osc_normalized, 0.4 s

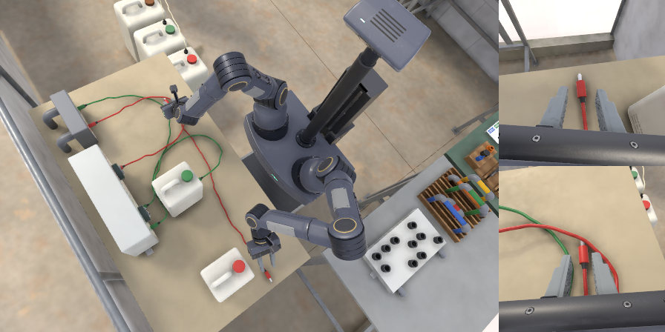R 372 -446 55, -4 -73 -68, -100 5 0, 24. L 426 320 64, 18 71 -68, 97 -25 0, 34. Base. Camera 650 204 1238, -31 -19 -93, -80 58 15

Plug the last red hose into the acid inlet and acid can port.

[-0.028, -0.116, -0.161, 0.000, 0.000, 0.000, 0.64, 0.026, 0.097, -0.148, -0.001, 0.005, 0.047, 0.38, 0.000, 0.000, 0.000]
